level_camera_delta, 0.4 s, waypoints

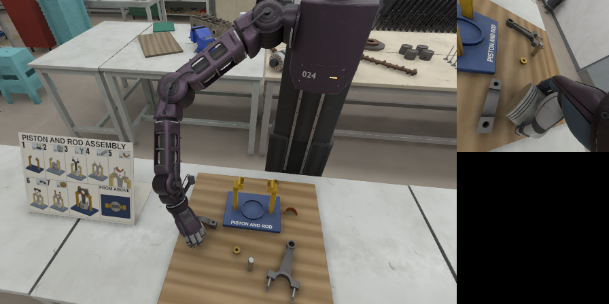R -118 719 408, -10 98 15, 66 18 -73, 65, tips 13 1 105, 18 79 106, 3 79 105, -11 79 102, -24 76 91. Base. Camera 789, 0 68 74, 100 0 0

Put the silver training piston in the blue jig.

R500499497493497504485t499528497i500485500m501491500r500496500l500500500 B500500500
